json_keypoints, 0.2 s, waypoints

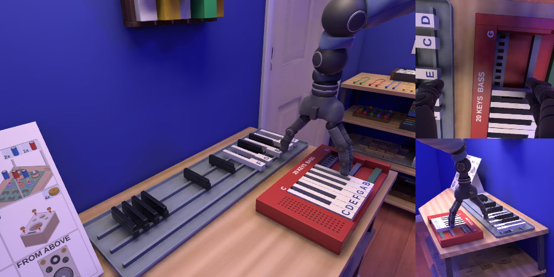R 724 -307 61, 1 1 -100, -100 -6 -1, 152, tips 0 -89 177, 15 88 178, -15 90 177. Base. Camera 442 356 438, 66 -61 -43, -69 -72 -3
{"arm": {"points": [723.8, -307.7, 180.9, 810.4, -301.5, 61.3, 638.5, -312.1, 60.4], "thumb": [0.0, -88.7, 177.1], "index": [15.2, 87.7, 177.8], "middle": [-15.2, 90.2, 177.0]}, "base": [0.0, 0.0, 0.000]}

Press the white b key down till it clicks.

{"arm": {"points": [720.3, -307.1, 182.2, 809.7, -302.1, 64.7, 637.7, -311.5, 59.9], "thumb": [0.0, -91.7, 176.1], "index": [15.2, 90.8, 177.8], "middle": [-15.2, 88.2, 179.0]}}
